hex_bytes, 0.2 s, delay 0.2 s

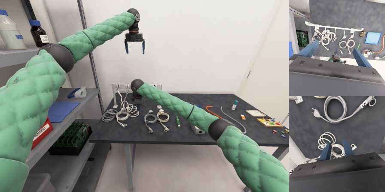R -44 459 709, -1 95 33, 2 33 -94, 36. L -66 84 872, 3 98 19, 99 0 -15, 110. Camera 620, 0 46 89, 100 0 0

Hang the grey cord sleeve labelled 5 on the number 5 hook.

92D8A68C971986FB06AB2801803800800800801000
